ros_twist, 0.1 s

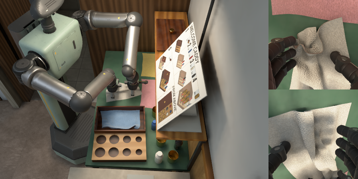R 348 108 838, -16 36 -92, -37 84 39, 79, tips 0 -49 145, 23 47 147, 0 47 147, -23 47 147. L 455 184 833, -16 35 -92, 37 -85 -38, 59, tips 0 39 145, 23 -37 146, 0 -38 147, -23 -38 147. Base. Camera 908 -696 2065, -28 55 -78, 89 45 0

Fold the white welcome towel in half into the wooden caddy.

right_twist: {linear: {x: -0.001, y: 0.000, z: -0.013}, angular: {x: 0.00, y: 0.00, z: 0.00}}
right_gripper: {position: 0.079}
right_thumb: {thumb_x: 0.000, thumb_y: 0.000, thumb_z: 0.000}
right_index: {index_x: 0.000, index_y: 0.000, index_z: 0.000}
right_middle: {middle_x: 0.000, middle_y: 0.000, middle_z: 0.000}
right_ring: {ring_x: 0.000, ring_y: 0.000, ring_z: 0.000}
left_twist: {linear: {x: 0.000, y: 0.000, z: 0.000}, angular: {x: 0.00, y: 0.00, z: 0.00}}
left_gripper: {position: 0.059}
left_thumb: {thumb_x: 0.000, thumb_y: 0.000, thumb_z: 0.000}
left_index: {index_x: 0.000, index_y: 0.000, index_z: 0.000}
left_middle: {middle_x: 0.000, middle_y: 0.000, middle_z: 0.000}
left_ring: {ring_x: 0.000, ring_y: 0.000, ring_z: 0.000}
cmd_vel: {linear: {x: 0.000, y: 0.000}, angular: {z: 0.00}}
